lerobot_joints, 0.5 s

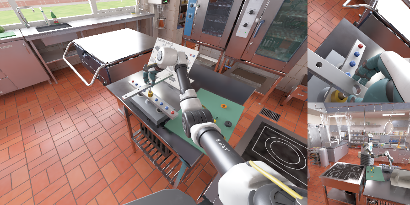R joints 56 13 62 -154 85 153, 663 -186 188, 1 -1 -100, 92 40 0, 22, tips 16 28 124, 24 65 126, 5 65 125, -10 43 56, -22 42 51. Torso joints 435. Base. Head -17 44. Camera 73 -29 622, 69 -21 -69, -29 -96 0
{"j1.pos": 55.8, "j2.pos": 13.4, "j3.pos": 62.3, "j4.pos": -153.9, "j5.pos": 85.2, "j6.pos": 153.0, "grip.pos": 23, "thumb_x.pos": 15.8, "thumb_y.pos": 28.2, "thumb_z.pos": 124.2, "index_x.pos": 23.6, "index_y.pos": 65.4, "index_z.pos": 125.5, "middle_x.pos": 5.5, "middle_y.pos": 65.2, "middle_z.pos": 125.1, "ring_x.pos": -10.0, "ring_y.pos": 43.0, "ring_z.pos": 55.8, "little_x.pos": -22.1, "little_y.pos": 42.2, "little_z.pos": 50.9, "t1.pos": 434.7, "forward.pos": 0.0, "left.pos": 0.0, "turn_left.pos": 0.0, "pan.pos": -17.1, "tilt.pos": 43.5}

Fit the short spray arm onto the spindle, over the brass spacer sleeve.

{"j1.pos": 54.2, "j2.pos": 13.8, "j3.pos": 59.4, "j4.pos": -151.6, "j5.pos": 82.1, "j6.pos": 150.9, "grip.pos": 8, "thumb_x.pos": 19.1, "thumb_y.pos": 56.4, "thumb_z.pos": 114.1, "index_x.pos": 21.7, "index_y.pos": 51.2, "index_z.pos": 121.2, "middle_x.pos": 5.1, "middle_y.pos": 51.7, "middle_z.pos": 119.3, "ring_x.pos": -10.1, "ring_y.pos": 43.2, "ring_z.pos": 55.7, "little_x.pos": -21.7, "little_y.pos": 42.3, "little_z.pos": 51.0, "t1.pos": 434.7, "forward.pos": 0.0, "left.pos": 0.1, "turn_left.pos": 0.0, "pan.pos": -17.1, "tilt.pos": 43.5}
